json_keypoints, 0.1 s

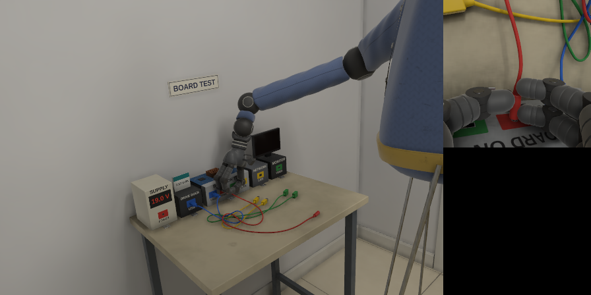R 795 -278 41, 8 41 -91, 12 90 42, 2, tips 0 -14 159, 15 8 161, -15 11 160. Base. Camera 53 648 585, 60 -74 -29, -79 -60 -10
{"arm": {"points": [784.7, -327.0, 150.0, 793.4, -287.3, 36.5, 796.0, -267.8, 45.6], "thumb": [0.0, -14.3, 159.0], "index": [15.2, 8.5, 161.3], "middle": [-15.2, 11.3, 159.8]}, "base": [0.0, 0.0, 0.000]}

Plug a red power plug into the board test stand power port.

{"arm": {"points": [787.1, -326.2, 149.8, 794.6, -293.7, 33.0, 798.9, -259.5, 48.9], "thumb": [0.0, -21.8, 158.8], "index": [15.2, 20.3, 159.8], "middle": [-15.2, 19.9, 160.1]}, "base": [-0.2, 0.0, 0.000]}
